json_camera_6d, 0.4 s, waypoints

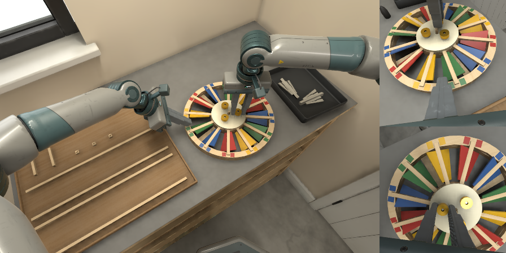R 168 -55 756, 3 51 86, -100 1 3, 24. L -10 -15 759, 62 26 74, 24 84 -50, 0. Base. Camera 1549, -3 -51 -86
{"right": {"position": [0.168, -0.055, 0.756], "rotation": [-0.004, 0.860, -0.511, -0.999, 0.012, 0.030], "gripper": 0.024}, "left": {"position": [-0.010, -0.015, 0.759], "rotation": [0.745, -0.484, -0.459, 0.237, 0.835, -0.496], "gripper": 0.000}, "base": [0.000, 0.000, 0.000]}

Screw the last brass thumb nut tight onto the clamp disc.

{"right": {"position": [0.167, -0.056, 0.757], "rotation": [-0.849, 0.467, -0.247, -0.528, -0.722, 0.447], "gripper": 0.000}, "left": {"position": [-0.009, -0.013, 0.762], "rotation": [0.748, -0.484, -0.454, 0.236, 0.833, -0.500], "gripper": 0.000}, "base": [0.000, 0.000, 0.000]}
